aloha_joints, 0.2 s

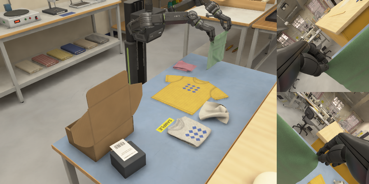R joints 121 32 -111 87 70 -48 58, 670 -109 277, 33 6 -94, 93 16 34, 0, tips 10 39 105, 19 46 107, 2 39 106, -10 39 102, -23 40 91. L joints 121 33 -111 87 68 -52 62, 671 122 277, 34 -3 -94, -94 8 -34, 0, tips 13 -36 103, 18 -48 105, 3 -46 104, -10 -41 102, -24 -44 92. Torso joints 616. Base. Camera 1308 -1591 882, -56 63 -55, 76 64 -4
[2.113, 0.570, -1.937, 1.525, 1.183, -0.912, 1.088, 0.00, 0.013, -0.036, 0.103, 0.018, -0.048, 0.105, 0.003, -0.046, 0.104, -0.010, -0.041, 0.102, -0.024, -0.044, 0.092, 2.110, 0.564, -1.938, 1.517, 1.229, -0.846, 1.011, 0.00, 0.010, 0.039, 0.105, 0.019, 0.046, 0.107, 0.002, 0.039, 0.106, -0.010, 0.039, 0.102, -0.023, 0.040, 0.091, 0.616, 0.000, 0.000, 0.000]

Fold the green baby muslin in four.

[2.113, 0.570, -1.937, 1.525, 1.183, -0.911, 1.088, 0.00, 0.014, -0.048, 0.098, 0.017, -0.038, 0.101, 0.004, -0.042, 0.103, -0.010, -0.041, 0.102, -0.024, -0.044, 0.092, 2.110, 0.565, -1.938, 1.517, 1.230, -0.845, 1.010, 0.00, 0.015, 0.058, 0.096, 0.016, 0.032, 0.101, 0.004, 0.033, 0.102, -0.010, 0.039, 0.102, -0.023, 0.040, 0.091, 0.616, 0.000, 0.000, 0.000]
